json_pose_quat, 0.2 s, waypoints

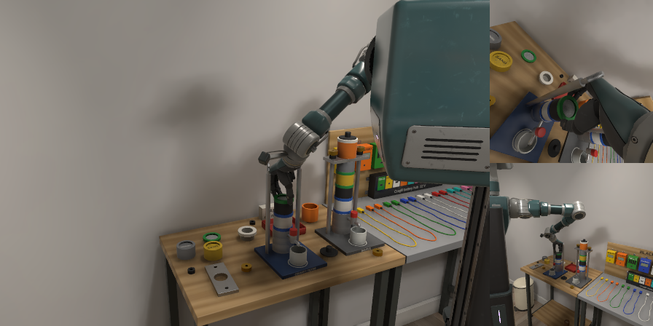R 297 -436 185, -13 -10 -99, 63 -77 0, 51, tips 14 14 124, 24 79 125, 6 80 125, -10 43 56, -22 42 51. Base. Camera 169 578 595, 22 -93 -29, -97 -23 -1
{"arm": {"position": [0.297, -0.436, 0.185], "rotation": [0.026, 0.939, 0.335, -0.077], "gripper": 0.051, "thumb": [0.014, 0.014, 0.124], "index": [0.024, 0.079, 0.125], "middle": [0.006, 0.080, 0.125], "ring": [-0.010, 0.043, 0.056], "little": [-0.022, 0.042, 0.051]}, "base": [0.000, 0.000, 0.000]}

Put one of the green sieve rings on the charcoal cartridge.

{"arm": {"position": [0.297, -0.436, 0.183], "gripper": 0.036, "thumb": [0.016, 0.038, 0.119], "index": [0.022, 0.068, 0.124], "middle": [0.006, 0.067, 0.122], "ring": [-0.010, 0.043, 0.055]}}
